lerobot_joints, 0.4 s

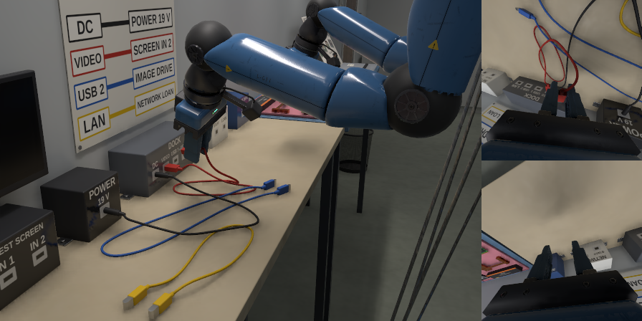R joints 27 -2 115 6 -91 -13, 458 -384 133, 38 -8 -92, 22 98 0, 40. L joints -11 5 101 17 -85 4, 520 61 108, 28 -35 -89, 20 93 -31, 19. Torso joints 801. Base. Camera 164 863 389, 30 -90 -33, -95 -32 0
{"right_j1.pos": 27.1, "right_j2.pos": -2.3, "right_j3.pos": 114.9, "right_j4.pos": 5.7, "right_j5.pos": -90.6, "right_j6.pos": -13.4, "right_grip.pos": 42, "left_j1.pos": -11.3, "left_j2.pos": 4.9, "left_j3.pos": 100.7, "left_j4.pos": 17.1, "left_j5.pos": -84.7, "left_j6.pos": 4.0, "left_grip.pos": 20, "t1.pos": 801.4, "forward.pos": 0.0, "left.pos": 0.0, "turn_left.pos": 0.0}

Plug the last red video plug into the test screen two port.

{"right_j1.pos": 27.1, "right_j2.pos": -2.3, "right_j3.pos": 114.8, "right_j4.pos": 5.7, "right_j5.pos": -90.6, "right_j6.pos": -13.4, "right_grip.pos": 42, "left_j1.pos": -1.0, "left_j2.pos": 4.0, "left_j3.pos": 101.7, "left_j4.pos": 10.9, "left_j5.pos": -84.4, "left_j6.pos": -3.0, "left_grip.pos": 0, "t1.pos": 801.4, "forward.pos": 0.0, "left.pos": 0.0, "turn_left.pos": 0.0}
